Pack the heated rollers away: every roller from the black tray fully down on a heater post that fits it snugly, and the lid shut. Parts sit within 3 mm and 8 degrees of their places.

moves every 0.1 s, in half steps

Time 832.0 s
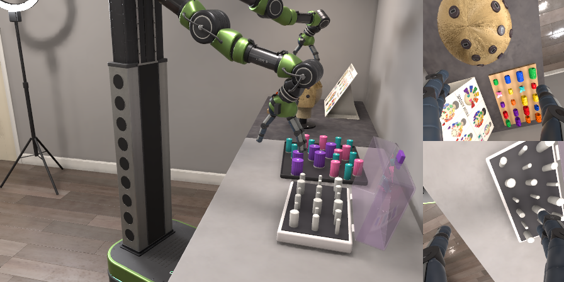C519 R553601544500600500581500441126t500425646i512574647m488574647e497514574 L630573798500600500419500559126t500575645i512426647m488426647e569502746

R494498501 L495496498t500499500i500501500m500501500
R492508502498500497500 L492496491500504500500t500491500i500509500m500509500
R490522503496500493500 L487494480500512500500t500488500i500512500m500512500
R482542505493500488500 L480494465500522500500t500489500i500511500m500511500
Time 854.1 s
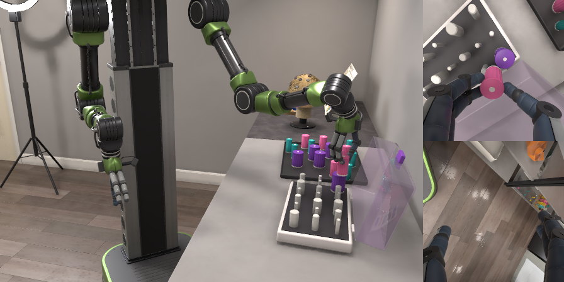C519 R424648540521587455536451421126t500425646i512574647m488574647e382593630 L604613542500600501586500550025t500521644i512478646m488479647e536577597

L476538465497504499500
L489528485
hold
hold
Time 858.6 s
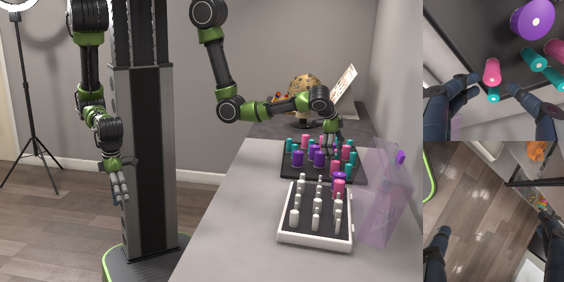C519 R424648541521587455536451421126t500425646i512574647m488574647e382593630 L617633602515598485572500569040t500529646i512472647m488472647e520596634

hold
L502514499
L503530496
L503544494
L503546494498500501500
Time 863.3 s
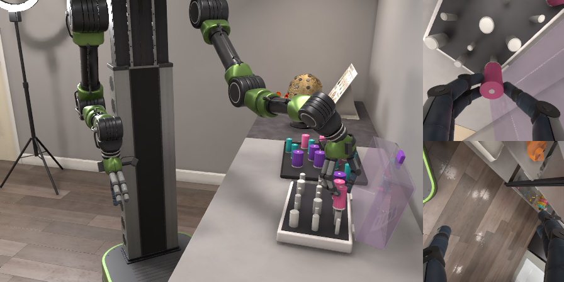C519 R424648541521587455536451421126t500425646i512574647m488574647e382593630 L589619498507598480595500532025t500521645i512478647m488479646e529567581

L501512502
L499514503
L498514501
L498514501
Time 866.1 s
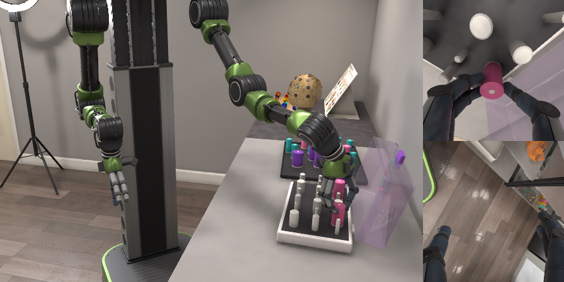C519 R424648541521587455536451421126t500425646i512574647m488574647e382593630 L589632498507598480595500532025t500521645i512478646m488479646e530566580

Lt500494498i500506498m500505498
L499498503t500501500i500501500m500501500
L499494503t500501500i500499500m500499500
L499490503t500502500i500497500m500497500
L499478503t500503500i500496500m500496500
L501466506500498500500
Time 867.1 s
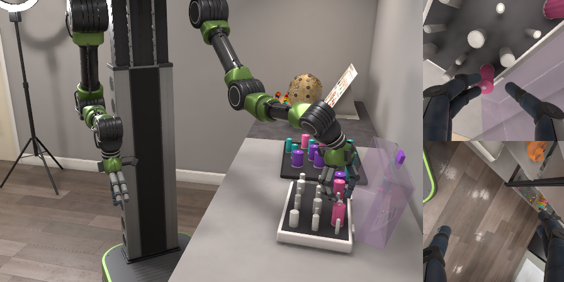C519 R424649540521587455536451421126t500425646i512574647m488574647e382593630 L591625506506598481594501535035t500527645i512474646m488474647e529572586

L541482640506486503500
L546488644507484505500
L549492645507482505500
L551494644509482504500
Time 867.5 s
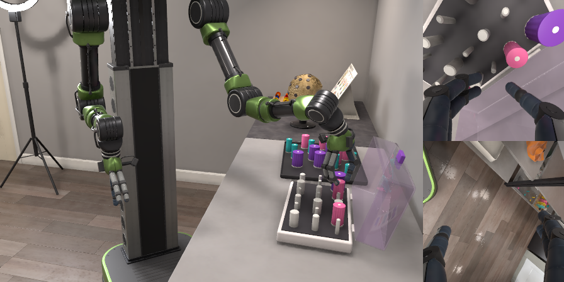C519 R424648541521587455536451421126t500425646i512574647m488574647e382593630 L597623525505599484591502542035t500527645i512475647m488474647e530581599

L553498644509482504500
L557500642509480504500
L558506641509480504500
L561510638509480504500
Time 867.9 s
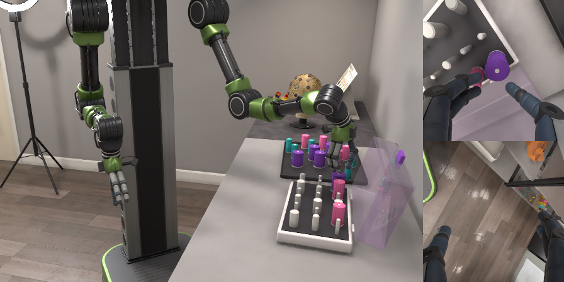C519 R424648541521587455536451421126t500425646i512574647m488574647e382593630 L607623551504599490585502552035t500527645i512475647m488474647e532585608

L563516637509482504500
L564520636509482504500
L566526635509482504500
L567528632509482504500
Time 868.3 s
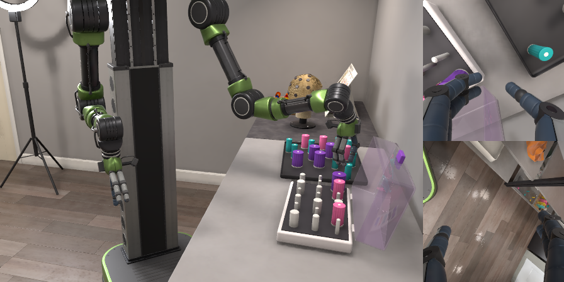C519 R424648541521587455536451421126t500425646i512574647m488574647e382593630 L617626570502600494580502559035t500527645i512475647m488474647e535587616

L565530624508482502500
L558530612506484503500
L540528581505488502500
L523524549505490502500
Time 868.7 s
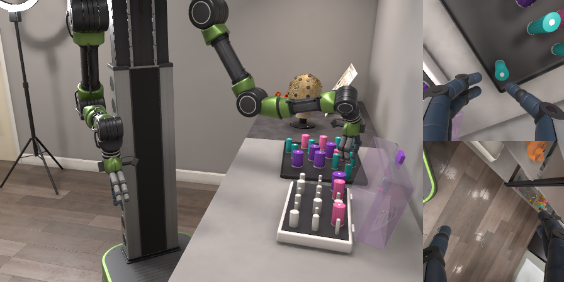C519 R424648541521587455536451421126t500425646i512574647m488574647e382593630 L628631591500600498574501567035t500527645i512475647m488474647e540586621

L508516523
hold
hold
hold
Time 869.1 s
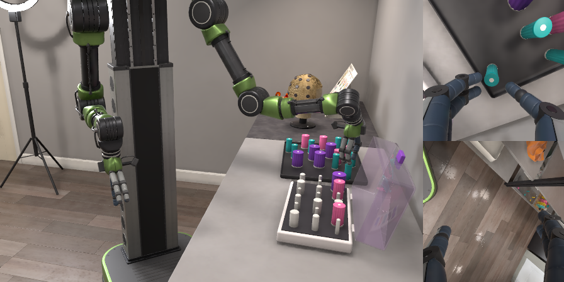C519 R424648541521587455536451421126t500425646i512574647m488574647e382593630 L629634593500600500572500569035t500527645i512475647m488474647e541586621

hold
L498512501t500498500i500502500m500502500
L497524499t500494499i500505499m500505499
L496536500t500498500i500502500m500502500
L496536500
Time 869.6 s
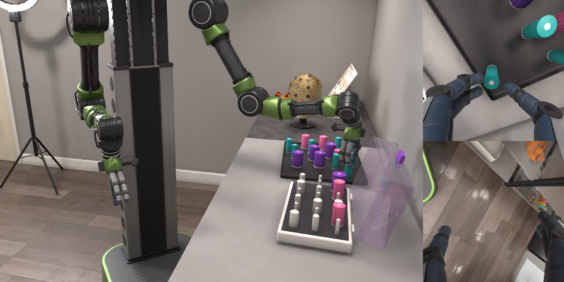C519 R424648541521587455536451421126t500425646i512574647m488574647e382593630 L629637593500600500572500569029t500523645i512478646m488477646e540586621

L498526501i500499500
L498514501i500499500
hold
hold
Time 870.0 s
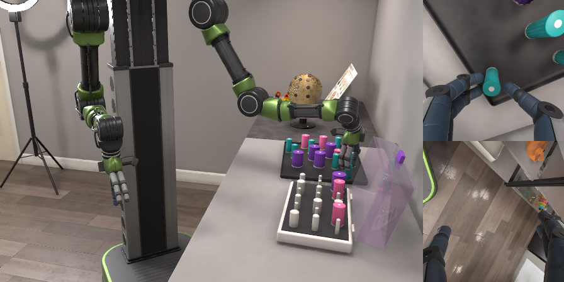C519 R424648541521587455536451421126t500425646i512574647m488574647e382593630 L629641593500600500572500569030t500524645i512477646m488477647e540586621

hold
Lt500496500i500504500m500504500
L498500501t500495500i500505500m500505500
Lt500495500m500505500
L498498501t500495500i500505500m500505500
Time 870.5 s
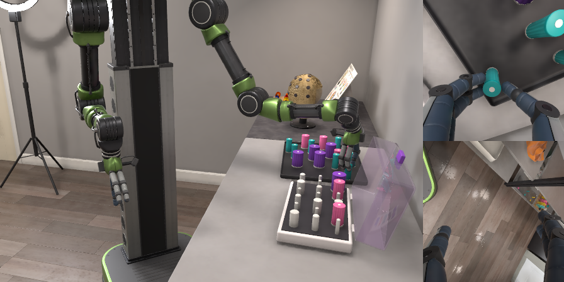C519 R424648541521587455536451421126t500425646i512574647m488574647e382593630 L629641593500600500572500569023t500521645i512480646m488480647e540586622

L498480501t500495500i500505500m500505500
L495458496t500501500i500502500m500502500
L487436473499502498500t500495498i500503499m500503499
L473422444500506500500t500490496i500506497m500507497
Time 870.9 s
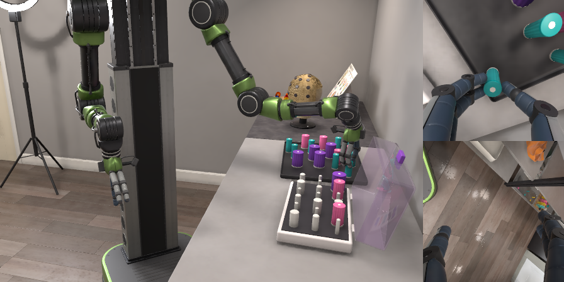C519 R424648541521587455536451421126t500425646i512574647m488574647e382593630 L629636592500600500572500569020t500519646i512482647m488483647e540586621

L463414413500508500500t500486494i500509496m500509496
L455412395500510500500t500488495m500509496
L451418383500512500500t500488496i500510497m500510497
L446424379500514500500
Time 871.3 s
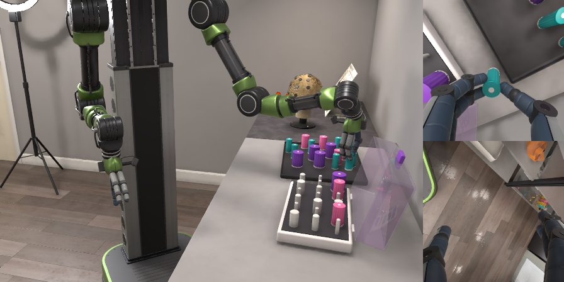C519 R424648541521587455536451421126t500425646i512574647m488574647e382593630 L624625580501600500575499566017t500517644i512483646m488483646e540584614

L444434375500514500500
L440440373500514500500
L438454369500514500500
L435466367500514500500
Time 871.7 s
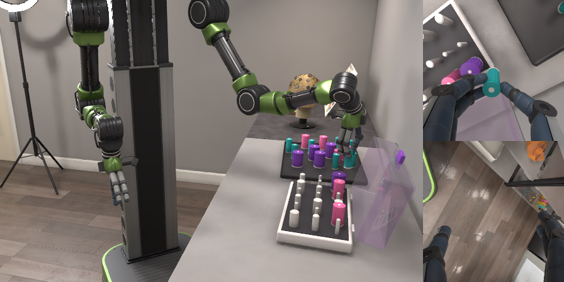C519 R424648541521587455536451421126t500425646i512574647m488574647e382593630 L614614557501600500580499559017t500517645i512483646m488483647e539580604

L431480364498514501500
L430492367498514501500
L432508375498514501500
L441520391498512501500
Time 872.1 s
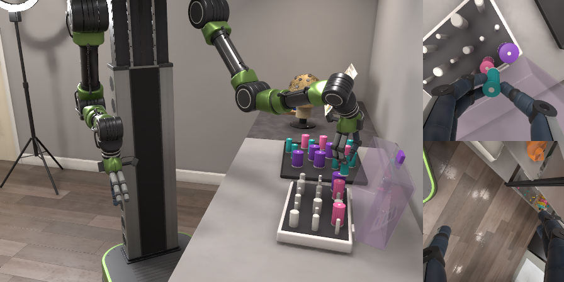C519 R424648541521587455536451421126t500425646i512574647m488574647e382593630 L603612536501600500585499553017t500517645i512483646m488483647e536574593

L456534421498510501500
L473538456498508501500
L488530482
hold
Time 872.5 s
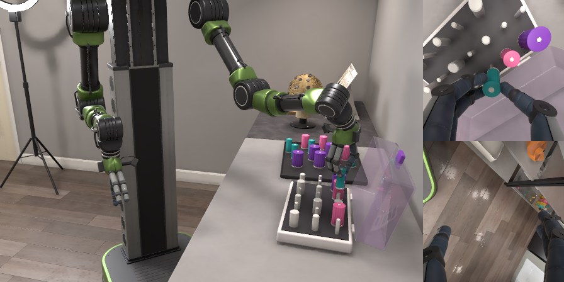C519 R424649540521587455536451421126t500425646i512574647m488574647e382593630 L598617526500600500587500549017t500517645i512483646m488483647e535572588

hold
hold
hold
L497504499
L497510499
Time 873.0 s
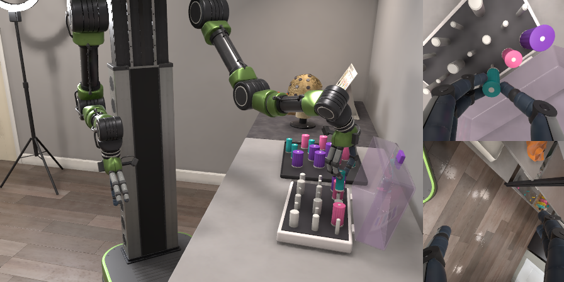C519 R424648541521587455536451421126t500425646i512574647m488574647e382593630 L597618525500600500587500548017t500517645i512483646m488483647e534572589

L497516499
L498518501
L499524503498500501500
L499530503497500502500
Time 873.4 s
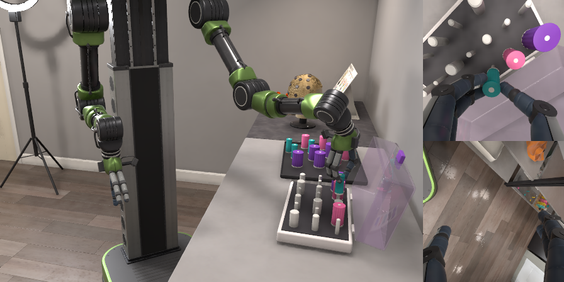C519 R424648541521587455536451421126t500425646i512574647m488574647e382593630 L597621525500600500587500549017t500517645i512483646m488483647e534572589

L500542504496500505500
L500552504494500506500
L500552504
L499542503
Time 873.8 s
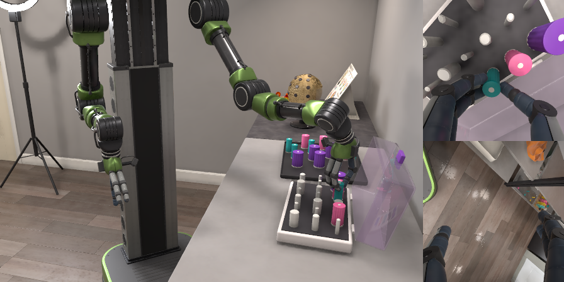C519 R424648541521587455536451421126t500425646i512574647m488574647e382593630 L598629525497600497587504548017t500517645i512483646m488483647e535573590

L499526503
hold
Lt500489496m500511495
hold
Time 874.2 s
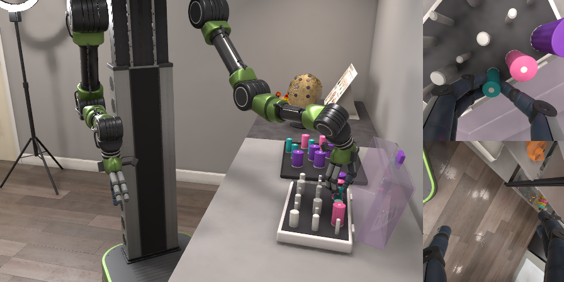C519 R424648541521587455536451421126t500425646i512574647m488574647e382593630 L598632525497600496587504548016t500517645i512483646m488483647e535573590

hold
L498500501t500492497i500508497m500508497
L498498501t500497499i500503499m500503499
L498496501t500501500i500499500m500499500
L499488503t500502500i500498500m500498500
L499472503t500503500i500497500m500497500
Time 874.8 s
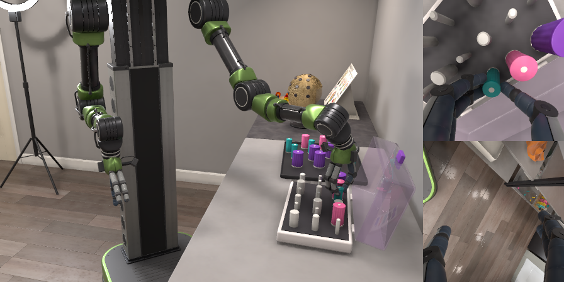C519 R424649541521587455536451421126t500425646i512574647m488574647e382593630 L598632525497600497587504548020t500519645i512481646m488482646e535573590

L500454509499500498500t500504500i500496500m500496500
L514444545498496497500t500505500i500496500m500496500
L529446585496494493500
L543460622495490491500m500498500
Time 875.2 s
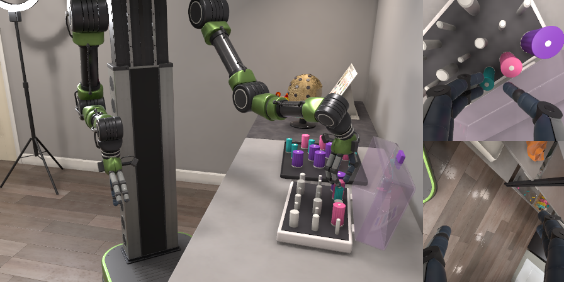C519 R424649540521587455536451421126t500425646i512574647m488574647e382593630 L600625530499600496587503550029t500524645i512477646m488478646e534576594

L549474637494490490500
L553488644493488488500
L553498644491486489500
L553506644490486487500
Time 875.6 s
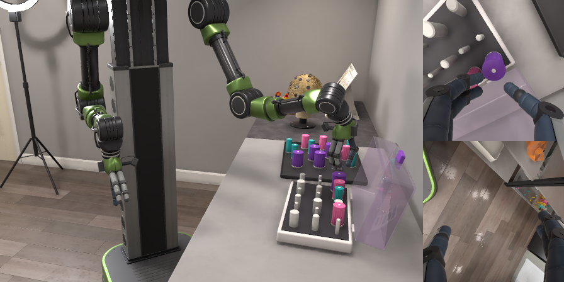C519 R424648541521587455536451421126t500425646i512574647m488574647e382593630 L608622552505599491584500555031t500524645i512477646m488477646e532585608

L553510644489484488500
L555514643489486488500
L555514643489484488500
L557516642489484488500
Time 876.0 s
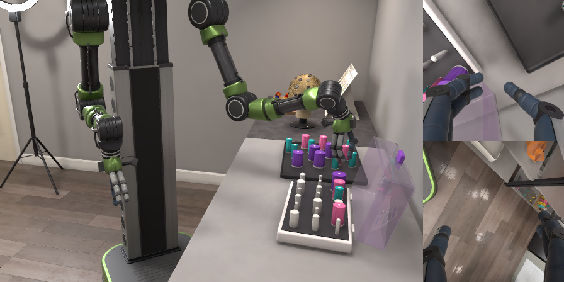C519 R424648541521587455536451421126t500425646i512574647m488574647e382593630 L616623572511598486580499561031t500524645i512477646m488477646e529591621

L557518642489484488500
L557518642489484488500
L555518643489486488500
L554516642490486490500
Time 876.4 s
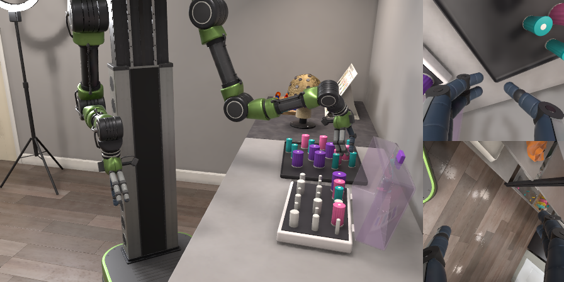C519 R424648541521587455536451421126t500425646i512574647m488574647e382593630 L627627597520596481573499568031t500524645i512477646m488477646e527594631

L556516641490486490500
L558518640491486491500
L555520634492488491500
L543520602493490492500
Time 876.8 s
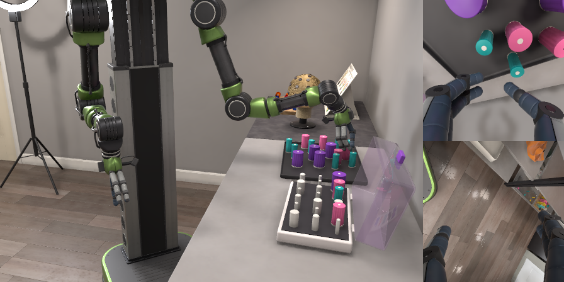C519 R424648541521587455536451421126t500425646i512574647m488574647e382593630 L636629616525594477569500573031t500524645i512477646m488477646e528594637

L527518565494492494500
L514512529
L504506511
hold
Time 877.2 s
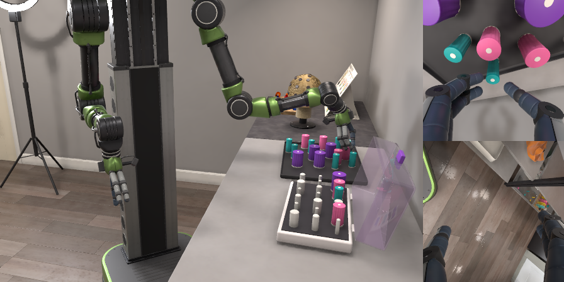C519 R424648541521587455536451421126t500425646i512574647m488574647e382593630 L641632627528593475566500575031t500524645i512477646m488477646e529594640

hold
hold
L501506497
L504516495
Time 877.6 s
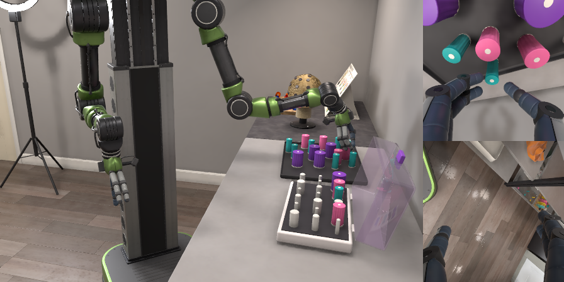C519 R424648541521587455536451421126t500425646i512574647m488574647e382593630 L641633627528593475565500576031t500524645i512477646m488477646e529594640

L509530491
L512540489
L510540490
L509534491
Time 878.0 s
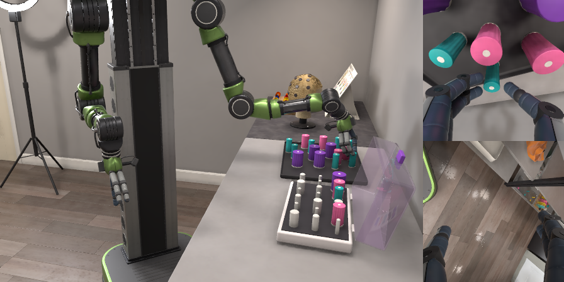C519 R424648541521587455536451421126t500425646i512574647m488574647e382593630 L643639625528593475565500576031t500524645i512477646m488477646e530594639

L504520495
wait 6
L497496499
hold
hold
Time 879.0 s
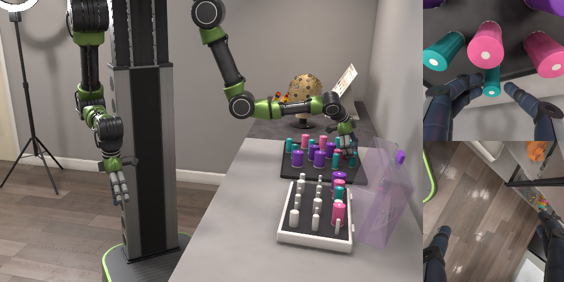C519 R424648541521587455536451421126t500425646i512574647m488574647e382593630 L643641624529593475565500576031t500524645i512477646m488477646e531593639

Lt500496500i500505500m500504500
L498500501
L498502501m500504500
L498500501t500496500i500505500m500504500
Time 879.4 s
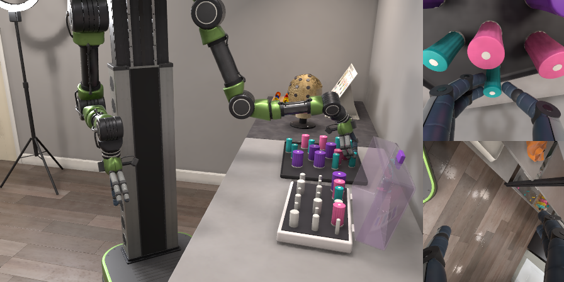C519 R424648541521587455536451421126t500425646i512574647m488574647e382593630 L643642624528593475565500576023t500521645i512481646m488480646e531593639

L498486501i500505500m500504500
L495470496500502500500t500496500i500505500m500504500
L484454468500506500500t500500501i500501500m500501500
L468444435500510500500t500495498i500504498m500503499
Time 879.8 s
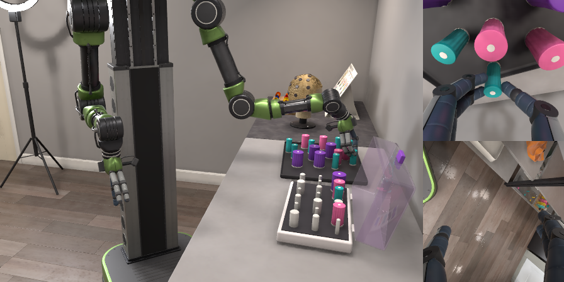C519 R424648541521587455536451421126t500425646i512574647m488574647e382593630 L643637622528593475567500575020t500520646i512483647m488482647e531593639

L455438404501512502500t500490496i500507497m500507498
L447438385501514502500t500487494i500510496m500509496
L441442375499516503500
L439446371499516503500t500489496i500511496m500510496
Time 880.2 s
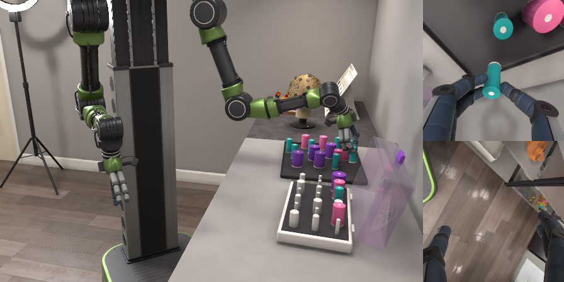C519 R424648541521587455536451421126t500425646i512574647m488574647e382593630 L636629607526593474571500570017t500517644i512483646m488483646e528594635

L438448369499518503500m500510497
L438450369501518502500
L437452368501518502500
L436454369501518502500
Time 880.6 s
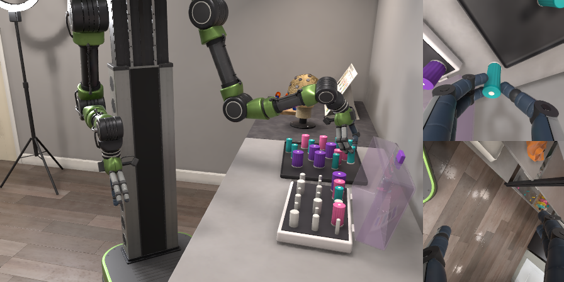C519 R424648541521587455536451421126t500425646i512574647m488574647e382593630 L626621586522593472578500563017t500518644i512484646m488483646e527594629

L436458369500518500500
L437460368500518500500
L438466365500518500500
L438472365500518500500
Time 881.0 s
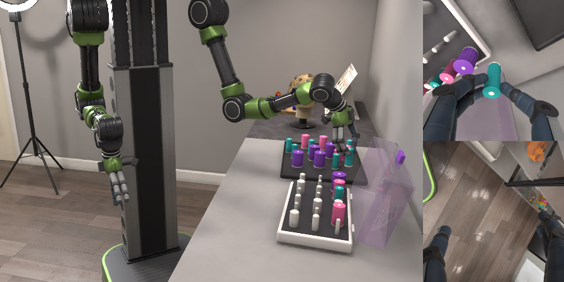C519 R424648541521587455536451421126t500425646i512574647m488574647e382593630 L615615562519594471584500554017t500518644i512484646m488483646e527592621

L439478362498518501500
L441482361498518501500
L442486360498518501500
L444488359498518501500
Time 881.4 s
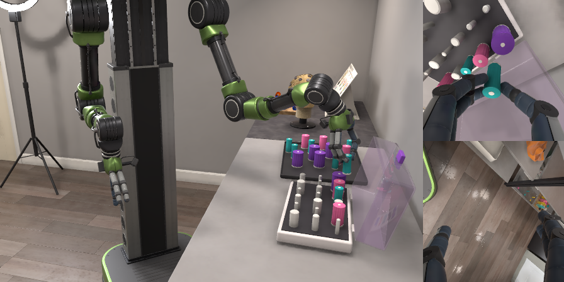C519 R424648541521587455536451421126t500425646i512574647m488574647e382593630 L606612539516594469589500546017t500518644i512484646m488483646e527589612

L444490359498518501500
L444490359498518501500
L444494359497518499500
L444496359497518499500
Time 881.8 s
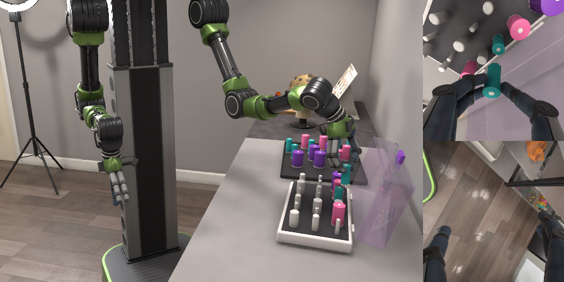C519 R424648541521587455536451421126t500425646i512574647m488574647e382593630 L597611517513593467593500537017t500518644i512484646m488483646e528583600

L444500359497516499500
L443504362497516499500
L447514372497514499500
L451524388497514499500
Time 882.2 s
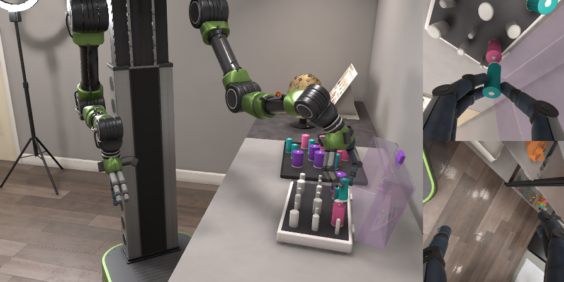C519 R424648541521587455536451421126t500425646i512574647m488574647e382593630 L589612497510593465595500530017t500518644i512484646m488483646e527574587

L465534421497512499500
L479538454
L490530483
L495516496497502499500
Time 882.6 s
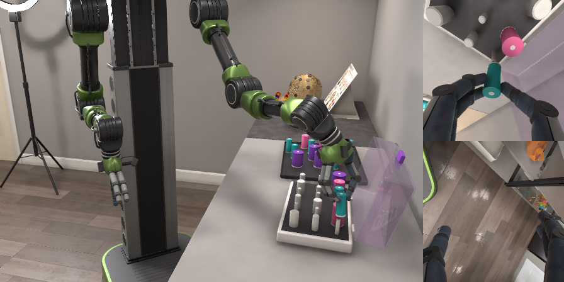C519 R424649540521587455536451421126t500425646i512574647m488574647e382593630 L585619486509593464597500525017t500518644i512484646m488483646e527569581

hold
hold
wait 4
L502500503
hold
